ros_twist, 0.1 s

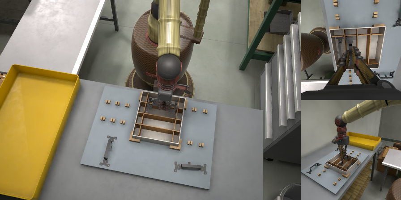R 542 190 943, -1 0 -100, 99 17 -1, 10. Base. Camera 1030 310 1935, -44 -16 -88, -36 93 0

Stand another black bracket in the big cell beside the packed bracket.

twist: {linear: {x: 0.001, y: -0.002, z: -0.030}, angular: {x: 0.03, y: -0.03, z: -0.01}}
gripper: {position: 0.000}
cmd_vel: {linear: {x: 0.000, y: 0.000}, angular: {z: 0.00}}
